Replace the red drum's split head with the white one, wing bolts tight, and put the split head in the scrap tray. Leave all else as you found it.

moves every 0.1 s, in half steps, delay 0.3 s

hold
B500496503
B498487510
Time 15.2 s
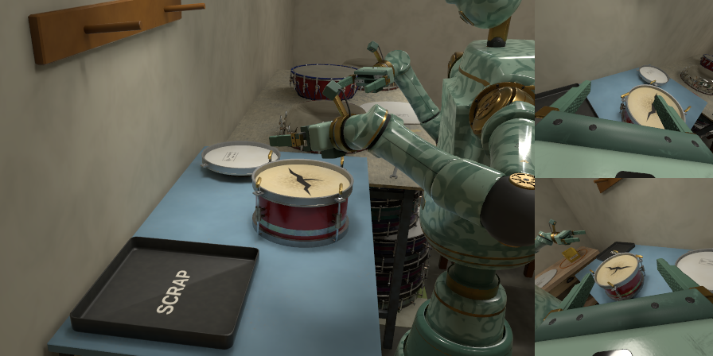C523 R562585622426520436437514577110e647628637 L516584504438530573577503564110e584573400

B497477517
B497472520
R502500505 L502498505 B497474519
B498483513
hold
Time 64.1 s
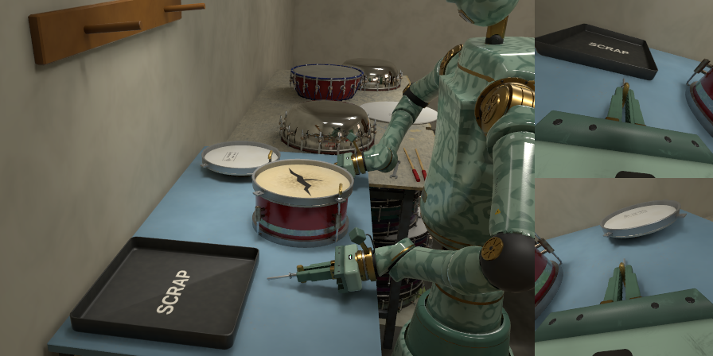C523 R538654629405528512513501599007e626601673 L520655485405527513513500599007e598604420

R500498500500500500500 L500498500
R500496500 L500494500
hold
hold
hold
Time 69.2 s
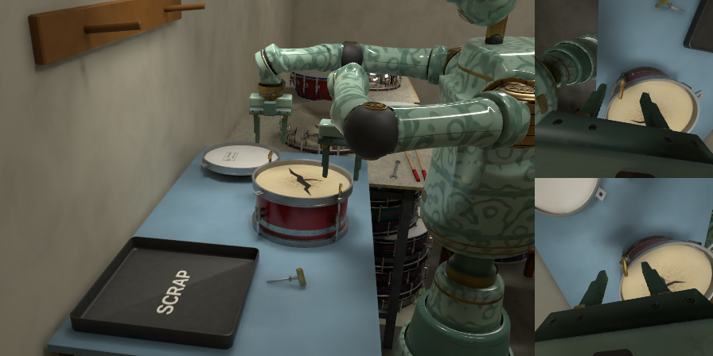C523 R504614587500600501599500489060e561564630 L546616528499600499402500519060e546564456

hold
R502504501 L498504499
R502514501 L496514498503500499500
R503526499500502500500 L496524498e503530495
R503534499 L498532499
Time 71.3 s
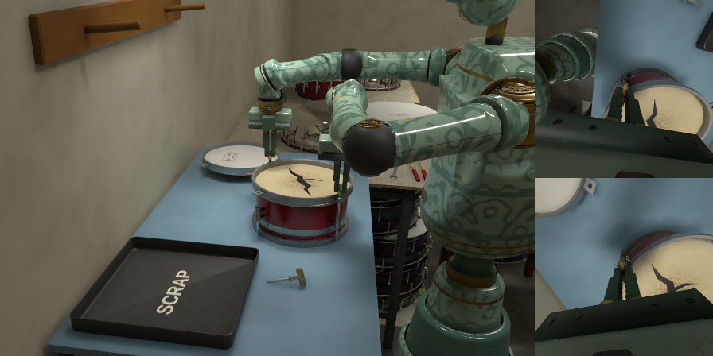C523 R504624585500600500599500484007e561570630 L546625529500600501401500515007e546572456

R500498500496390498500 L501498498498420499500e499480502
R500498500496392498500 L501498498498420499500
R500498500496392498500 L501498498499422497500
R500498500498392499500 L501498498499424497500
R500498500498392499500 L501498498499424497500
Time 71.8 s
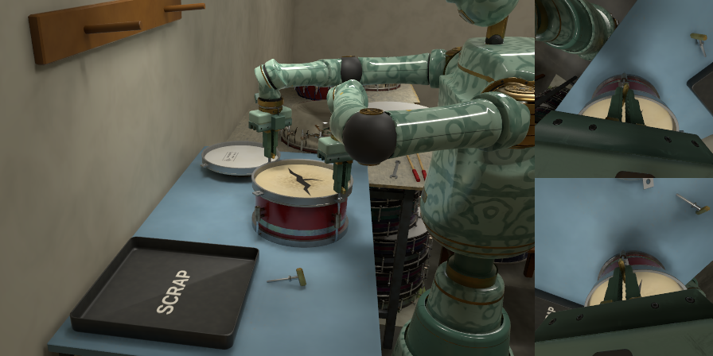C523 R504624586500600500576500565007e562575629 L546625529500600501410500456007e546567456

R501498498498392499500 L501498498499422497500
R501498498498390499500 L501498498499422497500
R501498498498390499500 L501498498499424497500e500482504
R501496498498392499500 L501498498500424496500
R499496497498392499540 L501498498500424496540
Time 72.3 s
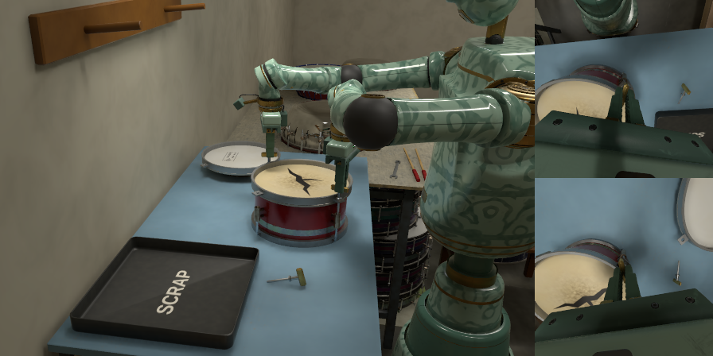C523 R504624586500600500484500599007e562581628 L546625529499600501462501407007e546560457

R500496496498420499540 L501498498499444497540
R502496496498464499540 L503498499501474498540
R502500501500492500523 L503500499500494500520
L502500501500500500500
R502500501
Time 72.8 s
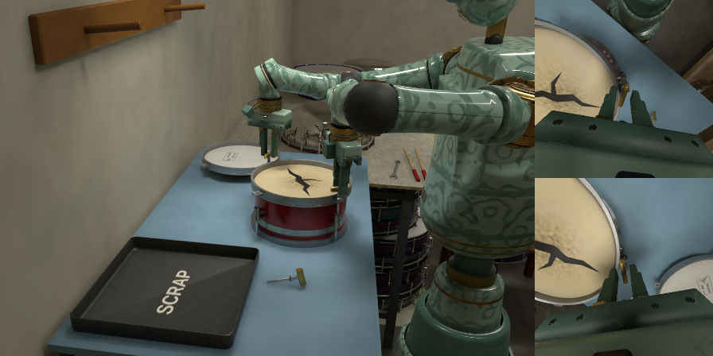C523 R504623585500600500409500542047e563586625 L546625529500600500529500404049e546555458

hold
hold
hold
R500500500500550500515 L500498500500548500515
R501500498500598500500 L500498500502598501500
R501498498502616501500 L501500498502616501500e500538491
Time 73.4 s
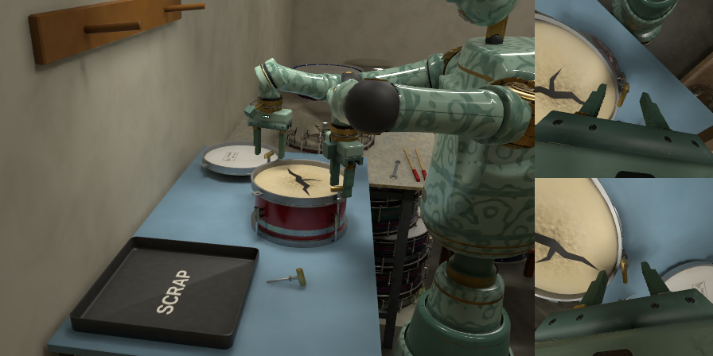C523 R504624586500600500409500541060e563586625 L546625529500600501530500405060e546555458

R500498500502618501500 L501500498501616503500
R500500500500618500500 L500500500501616503500
R501500498500616500500 L502500501501616503500e500536496
R500498500503616499500 L502500501501616503500
R502498501503618499500 L501500498499616502500
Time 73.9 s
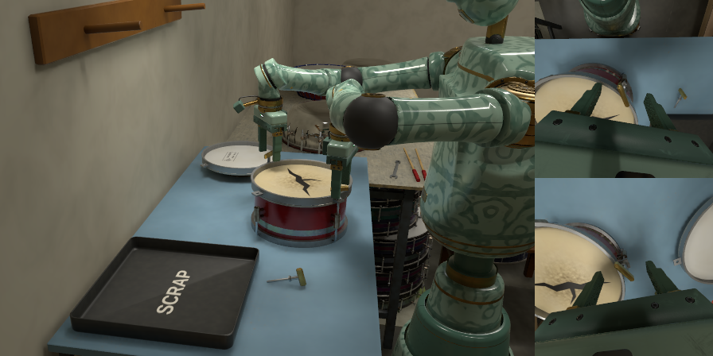C523 R504624585500600500467500594075e562581627 L546625529501600501453501412075e546562457

R502498501502618501500 L500498500499616502500e502534501
R503500499502618501500 L502498501502616501500
R503498499502618501500 L502500501502616501500
R502500501502616501500 L501502498501616503500
R500498500500616500500 L500500500501616503500e504538506
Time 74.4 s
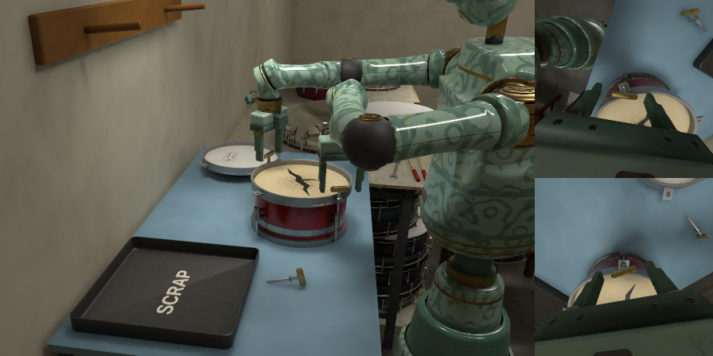C523 R504624585500600500570500571075e561575629 L546625529500600501400500503075e546571456

R503498499500618500500 L502498501501616503500
R503500499503618499500 L500500500501616503500
R502498501503616499500 L501500498501616503500e507538508
R500498500502616501500 L503500499501616503500
R502500501502618501500 L502500501501616503500
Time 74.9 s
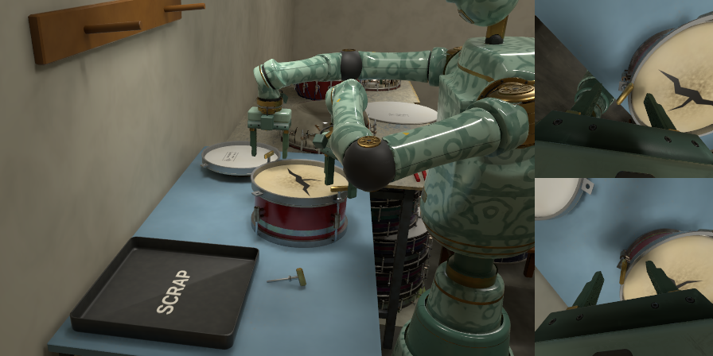C523 R504624585500600500595500469075e561569630 L546625529501600501457499590075e547580457

R503500499502618501500 L500500500499616502500e508538512
R503498499503616499500 L500500500499616502500
R502498501503616499500 L502500501502616501500e503510503
R500498500502618501500 L500500500502616501500e499494497
R502498501502618501500 L501498498501616503500e499496497
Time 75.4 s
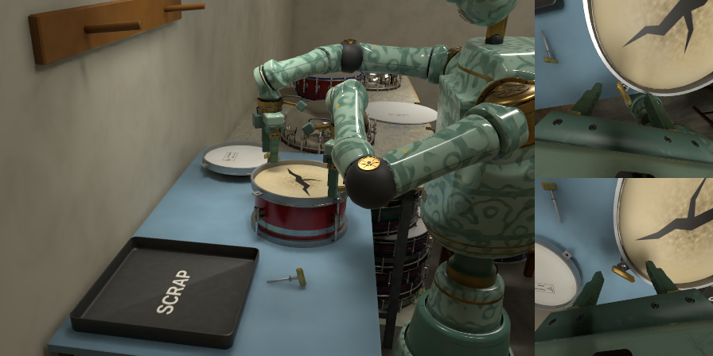C523 R504624585500600500514500401075e561562629 L546625529500600501562499579075e549590459

R502500501502618501500 L503498499501616503500e501506503
R502500501502616501500 L500498500502616501500
R502498501503608499460 L500500500500608500460
R503498499503568499460 L502500501499566502460
R501498498500524500460 L502500501499522502460
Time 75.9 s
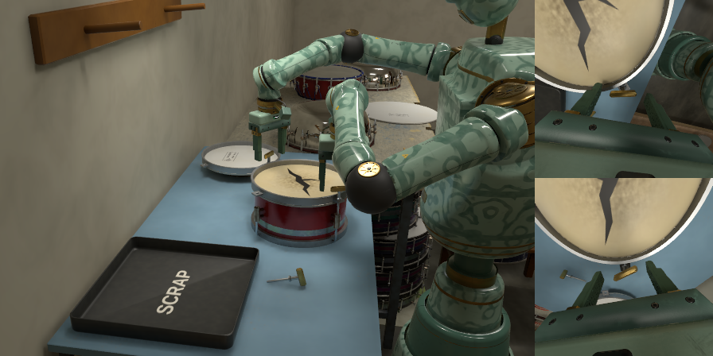C523 R504624585500600500417500444075e561555627 L546625529500600501598500481075e550592460

R500498500499502502466 L502500501500504500461
hold
L501500498
R500498500500492500500 L501500498500490500500
R500498500500452500500 L501500498500450500500
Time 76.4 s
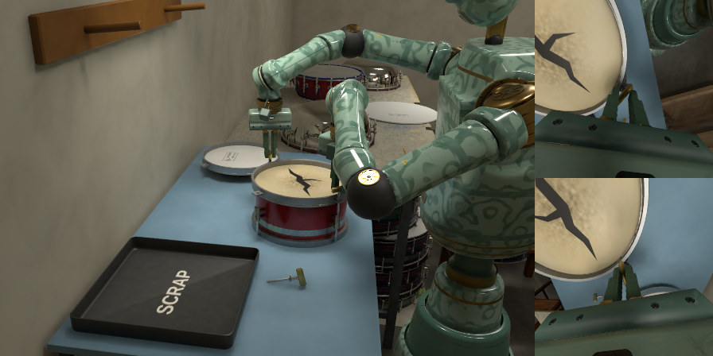C523 R504624585500600500400500493007e561552626 L546625529500600500575500434007e551596461

R500498500498406499500 L501500498498406499500e492472488
R500498500498386499500 L501500498499384497500
R500498500496382498500 L501498498499380497500
R500498500496382498500e499522506 L503500497499378497500e492462490
R502496501496382498500 L503500497499378497500
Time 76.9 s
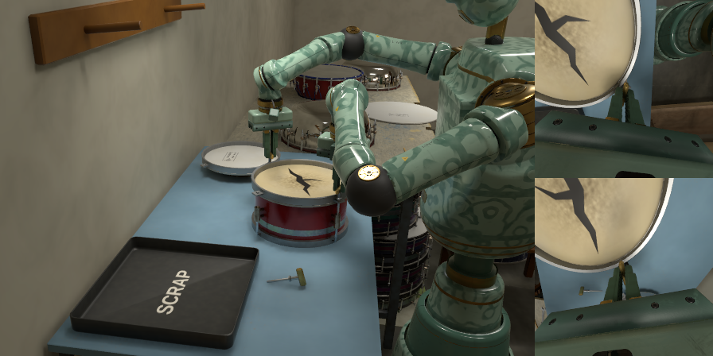C523 R504624585500600500414500448007e561556628 L546625530500600501597500475007e549591460

R500496500498382499500 L503500497499380497500
R500496500498384499500 L503500497497380497500
R500496500498384499500 L503500497497378497500e495464497
R502496501498382499500 L505500498498378495500
R503496499498382499500 L505500498500380496500
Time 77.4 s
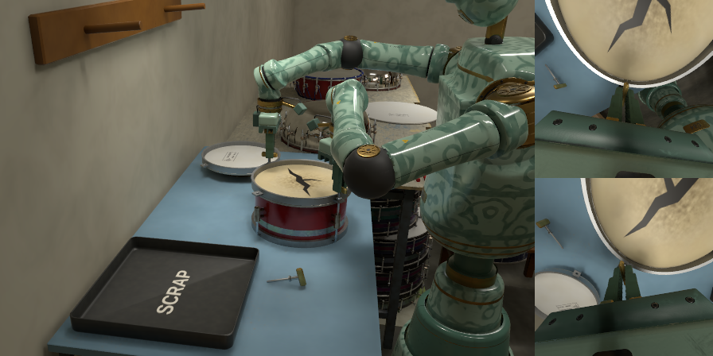C523 R504624585500600500508500400007e561563629 L546625529499600501564499577007e547580457

R503496499498384499500 L504500500500380496500
R503496499496384498500 L504500500500380496500
R503496499496382498500 L504500500500382496500
R503496497496382498500 L504500500499382497500e497470501
R503496497496382498500 L504500502499380497500
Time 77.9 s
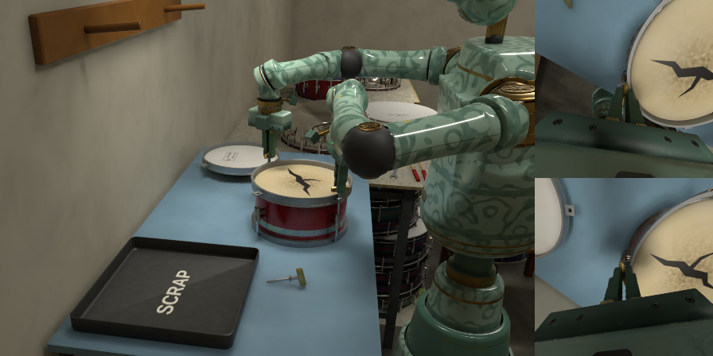C523 R504624586500600500588500452007e561569630 L546625529499600501468499595007e546572456

R503496497496384498500 L504500502501380498500
R503494497496384498500 L504500502501382498500
R503494497496382498500e502514496 L504500502499382497500
R503496497496382498500 L504500502499382497500
R503494497498382499500 L502500501499382497500
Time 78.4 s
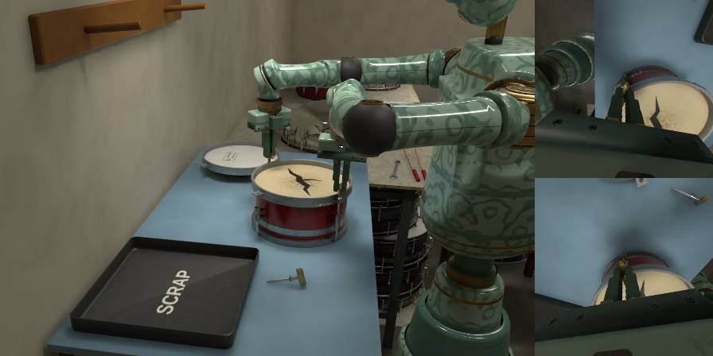C523 R503624586500600501582500557007e562576629 L546625529500600500401500512007e546562457

R503494497498382499500 L502500501499382497500e502470505
R503494499498384499500 L502500501499382497500
R501494498499384497500 L502500501499382497500
R501494498499382497500 L502500501499380497500
R502494501498390499540 L502500501499388497540e503474508
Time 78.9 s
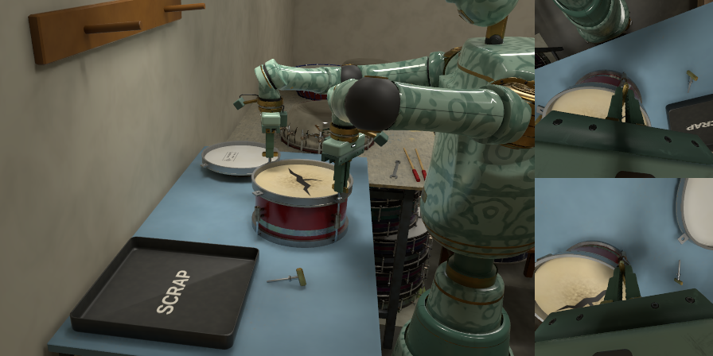C523 R504624586499600500486500599007e562581628 L546625529500600501445500416007e546553458

R502494501498432499540 L502500501499432497540
R503500499501476498533 L503500499501476498540
L501498498500496500523
hold
hold
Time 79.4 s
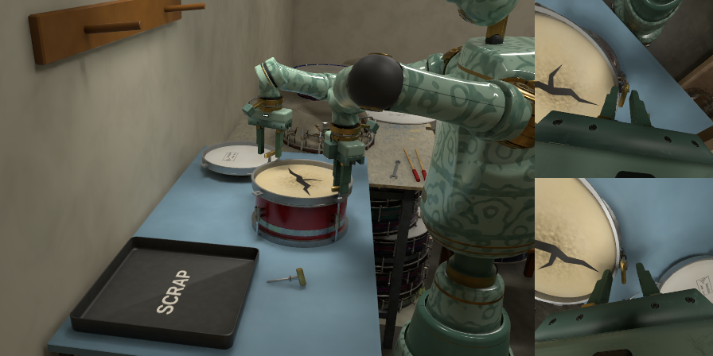C523 R504623586500600500410500544047e563586625 L546625529500600500539500408047e547545461

hold
hold
R500500500500550500515 L500500500502550501515
R500500500500600500500 L500500500502598501500
R502500501502616501500 L500500500502614501500
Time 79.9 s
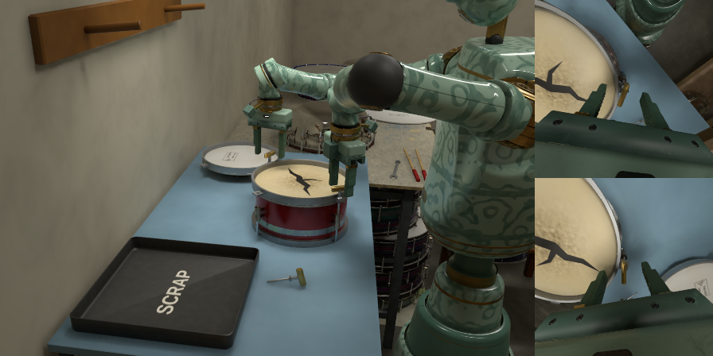C523 R504623585500600500410500544060e563586625 L546625529500600500540500408060e547545461

R502500501502618501500 L500500500502614501500
R503500499502618501500 L502500501501616503500
R502500501502618501500 L502500501501616503500
R502500501500616500500 L501500498501614503500
R502498501500616500500 L501500498499614502500
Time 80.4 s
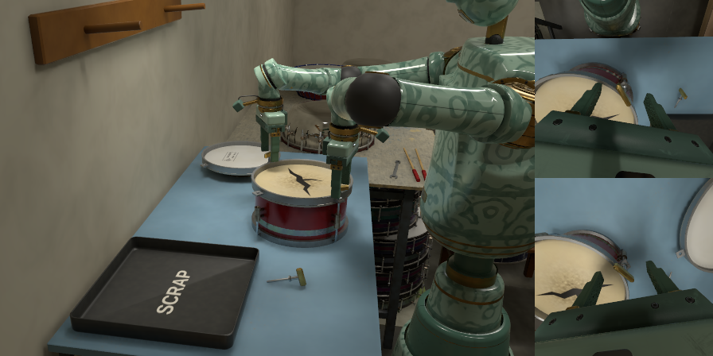C523 R504624586500600500481500598075e562581627 L546625529501600501452501412075e546552458

R503498499502618501500 L502500501499616502500e498538495
R503500499503618499500 L502500501502616501500
R502498501503616499500 L500500500502614501500
R500498500502616501500 L500500500501614503500
R500498500502618501500 L502500501501616503500
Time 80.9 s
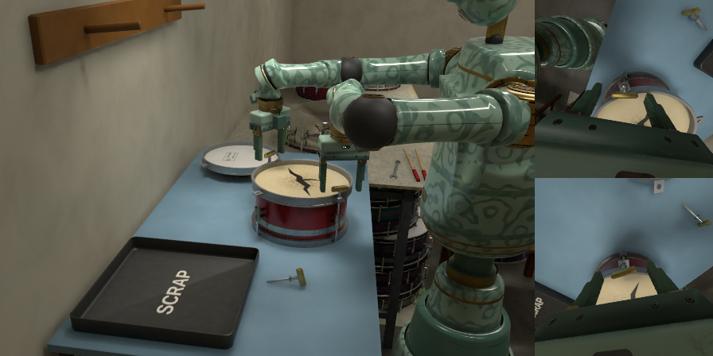C523 R504624586500600500580500560075e562575629 L546625529500600501400500502075e546561457

R502500501502618501500 L503500499501616503500
R503500499500618500500 L501500498501614503500e503536499
R503498499500618500500 L500498500501614503500
R502498501503616499500 L500498500499616502500
R502498501503616499500 L502500501499616502500e504538506
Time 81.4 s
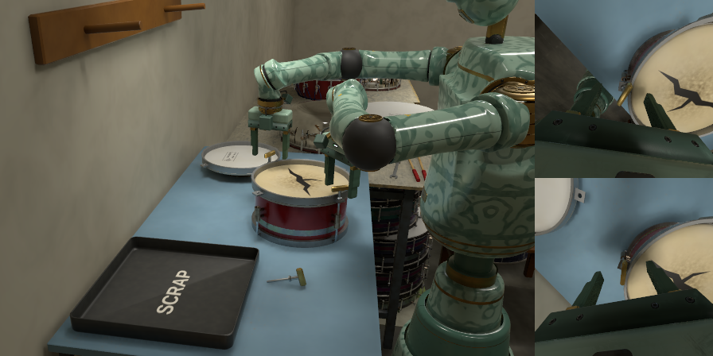C523 R504624585500600500584500446075e561568630 L546625529500600501466499594075e546572456

R503500499502618501500 L502500501502614501500
R502500501502618501500 L500500500502614501500
R502498501503616499500 L501500498501614503500
R500498500503616499500 L502500501501616503500e507540508
R501498498502618501500 L502500501502616501500
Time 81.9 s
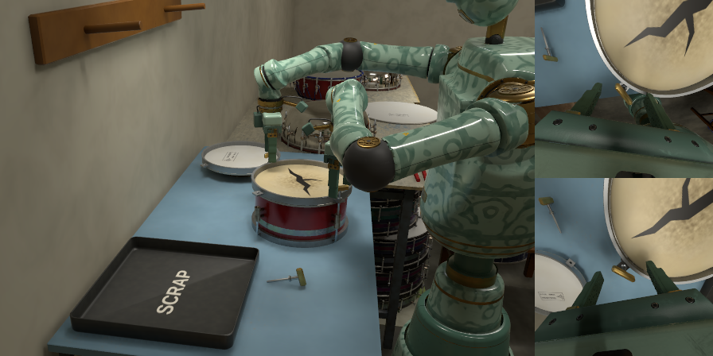C523 R504624586500600500488500401075e561561629 L546625529501600501568499574075e547582457

R503500499502618501500 L501500498500614500500
R502498501502618501500 L501498498499614502500e508536510
R502498501502608501460 L502500501501606503460
R502498501503568499460 L502500501502566501460
R502500501501524498460 L500500500500524500460
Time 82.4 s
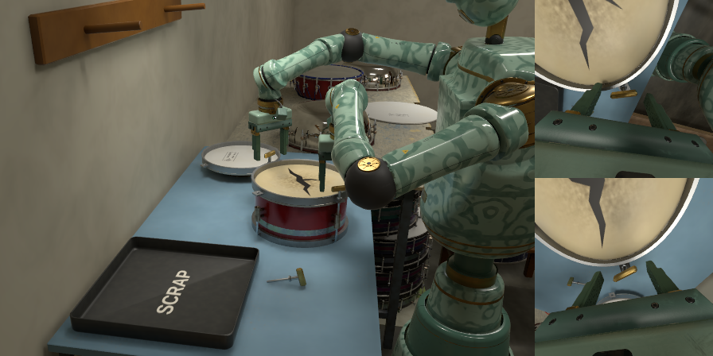C523 R504624585500600500410500456075e561555628 L546625529501600501599499485075e549590459

R500500500500502500460 L500500500499504502466
R500498500499498502466
L502498501500498500500
R503498499500492500500 L502498501500490500500
R503498499498450499500 L502498501500450500500
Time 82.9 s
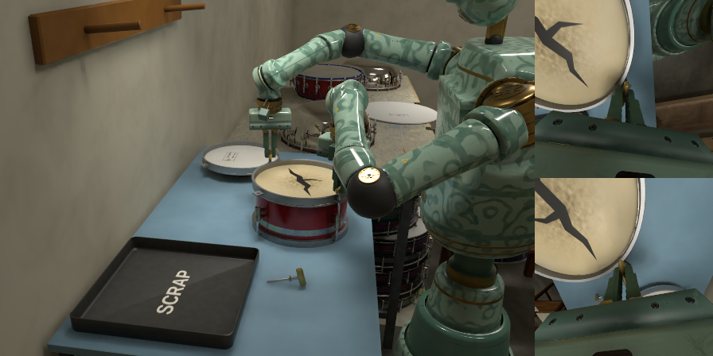C523 R504624586500600500400500496007e561552626 L546625529500600501584500446007e551595461

R503498499498406499500 L502498501498406499500
R503498499498386499500e499522506 L502498501499384497500e491464491
R503498499496382498500 L500498500499382497500
R503498497497380497500 L500498500498382499500
R503498497497380497500 L500498500498380499500
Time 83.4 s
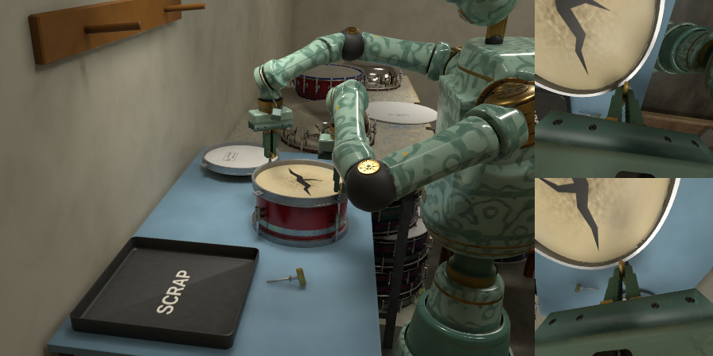C523 R504624586499600500413499451007e561554628 L546625529500600501600500491007e549591459

R503498497497380497500 L500498500499380497500e493464497
R503496499497382497500 L500498500499382497500
R503496499497382497500 L500498500499382497500
R501496498497380497500 L500498500499380497500
R501496498496382498500e501518498 L500498500499380497500e496466500
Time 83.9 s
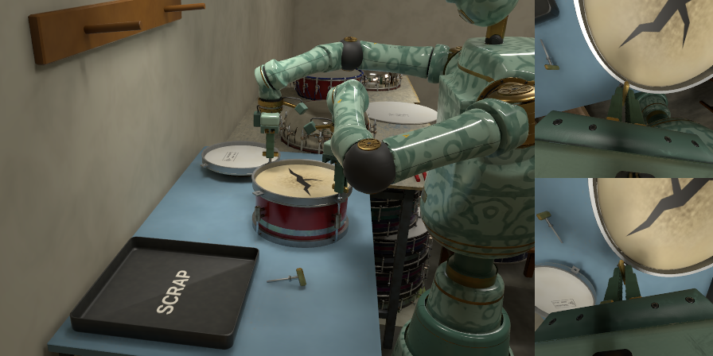C523 R504624586499600500505500400007e561562630 L547625529500600501551499586007e547581457

R501496498498382499500 L500498500499382497500
R501496498498382499500 L500498500499382497500
R501496498496382498500 L501498498499382497500
R500496500496382498500 L501498498499382497500
R500496500496382500500 L501498498499382497500
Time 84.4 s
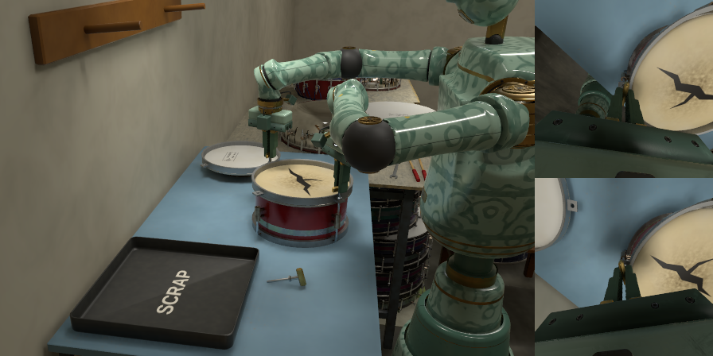C523 R504624586500600501596500471007e561569630 L546625530500600501436499577007e546569457

R500496500496384500500 L501498498499382497500e500472500
R500496500498384499500 L503498499499380497500
R500496500498382499500 L503498497499380497500
R500496500498382499500 L503498497499382497500
R502494501498382499500 L503498497499382497500
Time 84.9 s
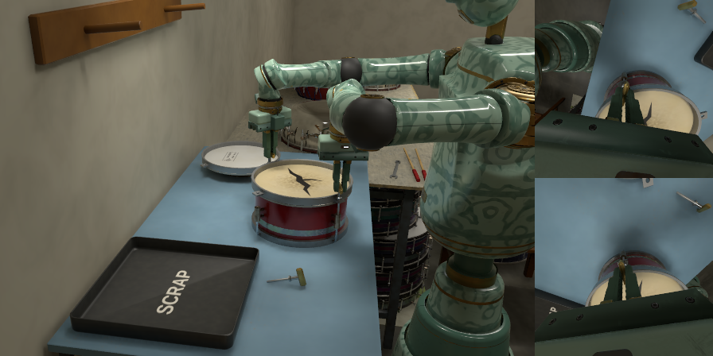C523 R504624586500600500577500564007e562575629 L546625530500600501401500487007e546561457

R502494501498382499500 L505498498499382497500
R502494501498382499500 L505498498499382497500
R500496500498382499500 L505498498500382496500e504470506
R500494500498382499500 L505498498500382496500
R502494501498392499540 L505498498500390496540
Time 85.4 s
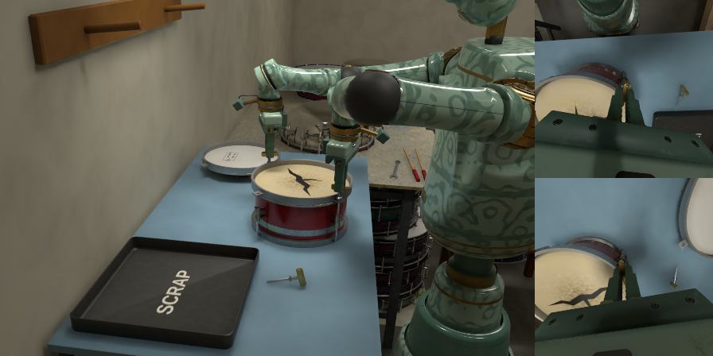C523 R504624585500600500476500597007e562581627 L546625529499600501469501405007e546551459

R502496501498432499540 L504498500500430496540
R503496499500476500540 L504498502499476497535
R501500498500496500514
R501500498 L500500500500500500500
hold
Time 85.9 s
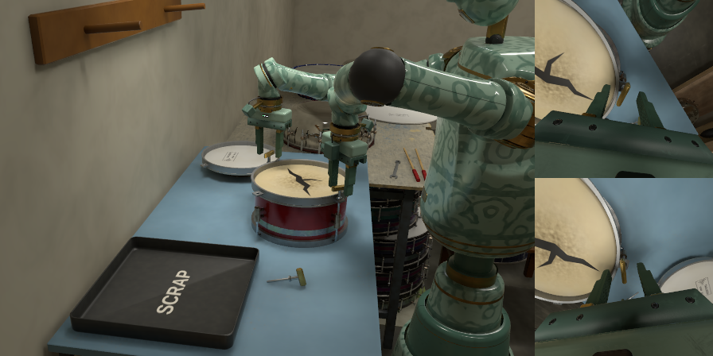C523 R504623586500600500411500545055e563586625 L546625529500600501553500415059e547543461

hold
hold
R502500501500550500515 L502498501502550501515
R502500501502600501500 L500498500502600501500
R500498500502616501500 L501500498501616503500
R500500500502616501500 L501500498501616503500
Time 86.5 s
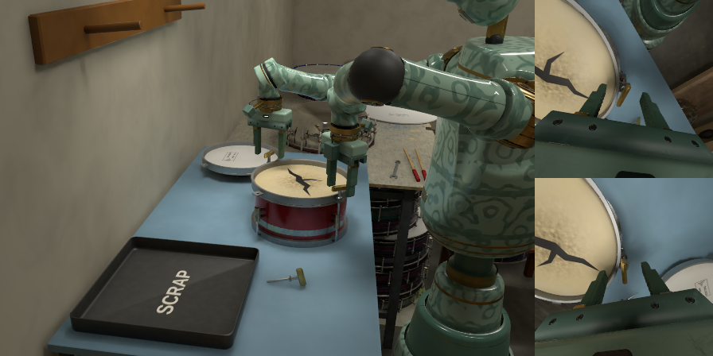C523 R504623585500600500411500545060e563586625 L546625529500600500553500415060e547543462

R503500499500618500500 L500500500499618502500e494540493
R503500499500618500500 L500500500499618502500
R502500501502618501500 L502500501502616501500
R502498501503618499500 L503498499502616501500
R503498499501616498500 L501498498501618503500
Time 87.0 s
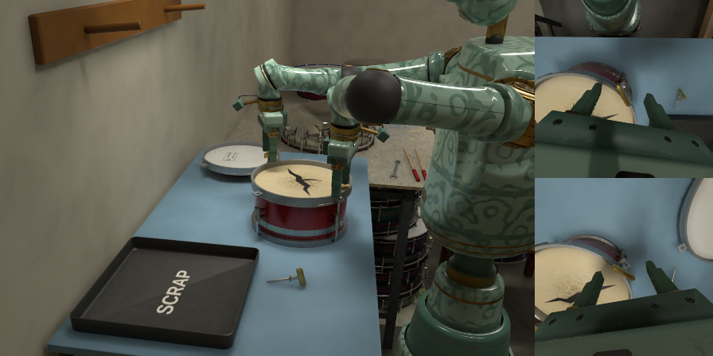C523 R504624585500600500504500600075e562580628 L546625529500600500444501417075e546555458

R500498500502616501500 L500500500501618503500
R502500501502618501500 L502500501501618503500
R502498501502618501500 L502500501501616503500e500538500
R503498499502616501500 L500500500499616502500
R503500499503616499500 L501500498499616502500
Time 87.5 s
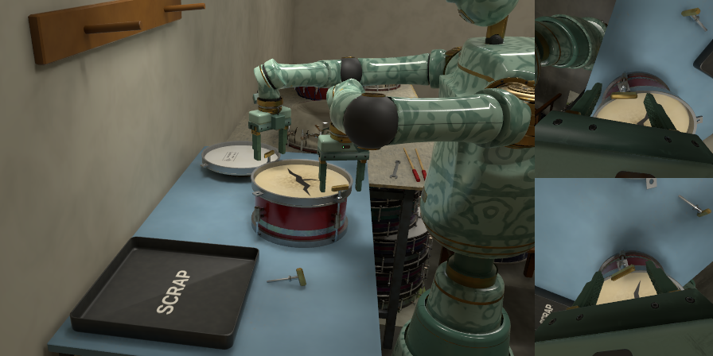C523 R504624585500600500591500541075e562573629 L546625529500600501401500513075e546563457

R502500501501618498500 L500498500502616501500
R500498500500618500500 L500498500502618501500
R502498501502618501500 L502500501501618503500e504540502
R502498501503616499500 L502500501501616503500
R502498501503616499500 L501500498501616503500
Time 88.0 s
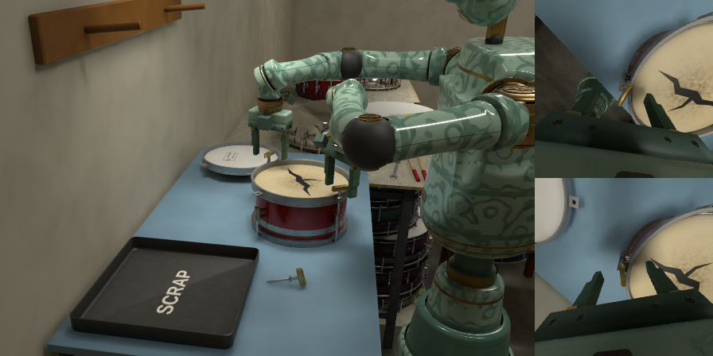C523 R504624585500600500584500445075e561568630 L546625529501600501457500590075e546571456

R503500499502618501500 L501500498502618501500
R503498499502618501500 L502500501500618500500e506540507
R502498501503616499500 L502500501501616503500
R502500501503616499500 L502500501501616503500
R501500498502618501500 L501500498501618503500e508538510
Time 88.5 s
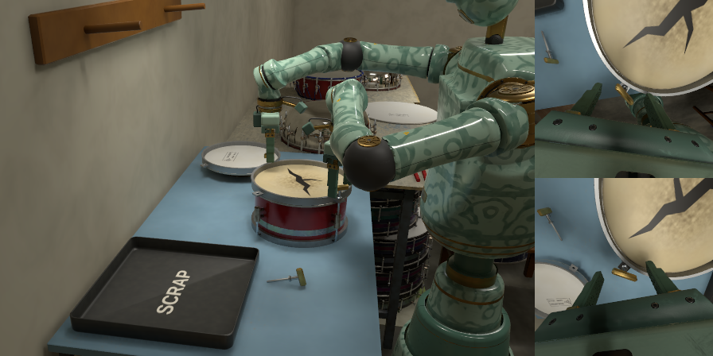C523 R504624585500600500477500403075e561560629 L546625529501600501570499571075e548583458

R500498500504618502500 L500500500501618503500
R502498501503610499460e501470487 L502500501500608500460
R502498501502568501460 L502498501500568500460
R500498500500524500460 L500500500500524500460
R503500499500502500461
